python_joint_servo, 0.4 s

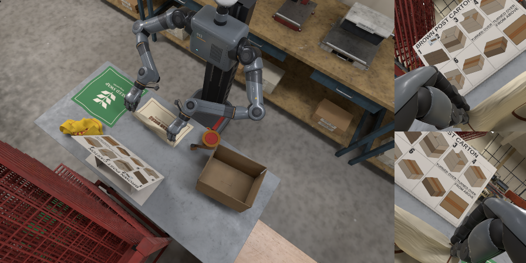R joints 24 60 -47 120 3 -60 74, 595 -189 103, 33 1 -94, 94 -1 33, 0, tips 16 36 124, 24 50 125, 6 52 125, -13 48 121. L joints 38 49 -61 115 1 -69 79, 602 92 102, 33 0 -94, -94 1 -33, 0, tips 15 -39 125, 24 -51 125, 6 -51 126, -13 -47 121. Torso joints 636. Base. Camera 979 446 1299, -37 -19 -91, -58 81 7
right.servo_j([0.411, 1.040, -0.823, 2.094, 0.059, -1.043, 1.284])
right.gripper.move(0.000)
right.move_thumb(0.016, 0.036, 0.124)
right.move_index(0.024, 0.050, 0.125)
right.move_middle(0.006, 0.052, 0.125)
right.move_ring(-0.013, 0.048, 0.121)
left.servo_j([0.659, 0.848, -1.061, 2.004, 0.017, -1.212, 1.371])
left.gripper.move(0.000)
left.move_thumb(0.015, -0.039, 0.125)
left.move_index(0.024, -0.051, 0.125)
left.move_middle(0.006, -0.051, 0.126)
left.move_ring(-0.013, -0.047, 0.121)
torso.move(0.636)
base.move(0.000, 0.000, 0.000)

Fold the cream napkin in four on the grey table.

right.servo_j([0.393, 1.048, -0.820, 2.114, 0.046, -1.049, 1.291])
right.move_thumb(0.020, 0.064, 0.112)
right.move_index(0.023, 0.034, 0.118)
right.move_middle(0.006, 0.042, 0.120)
left.servo_j([0.646, 0.854, -1.061, 2.026, 0.006, -1.223, 1.375])
left.move_thumb(0.021, -0.071, 0.111)
left.move_index(0.022, -0.034, 0.118)
left.move_middle(0.006, -0.041, 0.121)
